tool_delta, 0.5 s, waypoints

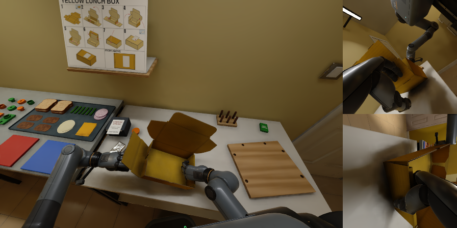R 101 672 251, 0 74 68, -100 4 -4, 5, tips 18 41 123, 25 66 123, 6 60 123, -14 59 120. L -190 589 221, 72 70 2, -70 72 3, 55, tips 17 -11 123, 27 -83 124, 6 -81 124, -16 -83 121. Base. Camera 1503, 0 72 69, 100 0 0

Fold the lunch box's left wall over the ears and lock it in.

R502502503509503491495t496525488i500488497m500493497r500500500 L508536489506489486502t500500500i500500500m500496501r500500500 B500500500
